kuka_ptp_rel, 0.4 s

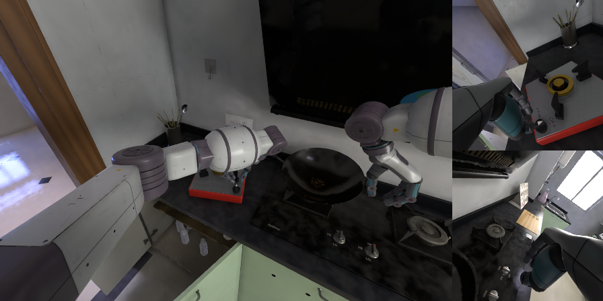R joints 126 56 -130 109 -92 105 -16, 567 -432 1095, 0 0 -100, -45 -89 0, 21, tips 21 38 153, 29 79 155, 6 78 155. L joints 83 7 -87 65 52 -115 146, 762 2 946, 3 2 -100, 1 -100 -2, 14, tips 21 -40 153, 30 -74 155, 5 -76 155. Torso joints 553. Base. Head 4 36. Camera 137 6 1549, 81 6 -59, 7 -100 0

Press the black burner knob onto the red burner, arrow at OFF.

R: PTP_REL {A1 -0.05, A2 -0.06, A3 0.01, A4 -0.26, A5 -0.02, A6 -0.07, A7 -0.21}
R: GRIP(20.3)
L: PTP_REL {A1 10.44, A2 5.22, A3 -10.30, A4 16.85, A5 18.56, A6 -0.01, A7 13.96}
L: GRIP(40.4)
L: SET_thumb({thumb_x 0.7, thumb_y 9.5, thumb_z 0.0})
L: SET_index({index_x 0.1, index_y -9.2, index_z -0.4})
L: SET_middle({middle_x 0.0, middle_y -9.9, middle_z -0.4})
